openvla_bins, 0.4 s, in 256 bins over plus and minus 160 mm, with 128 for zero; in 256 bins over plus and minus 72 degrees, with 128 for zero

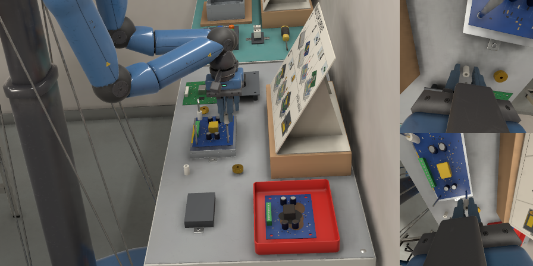R 73 -46 1852, 9 87 49, 99 -5 -10, 13. L 97 -86 2118, 9 87 49, -99 5 10, 31. Base. Camera 987, -9 -87 -49

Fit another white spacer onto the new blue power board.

131 156 144 128 128 128 0 128 128 128 128 128 128 83 128 128 128
